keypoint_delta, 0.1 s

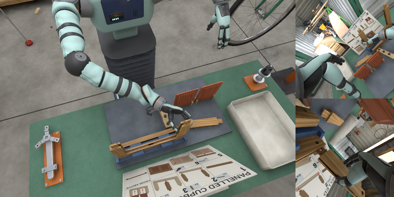R 127 649 205, 30 1 -95, 95 1 30, 32, tips 13 17 104, 17 61 105, 3 61 105. L 244 468 501, 0 100 0, -30 0 96, 81, tips 13 10 103, 18 -89 104, 3 -90 105. Base. Camera 832, -1 89 46, 100 2 0

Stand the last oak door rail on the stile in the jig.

R500505501514500504486499495t501519496i500487497m501493498 L500500500500500500500500500 B500500500
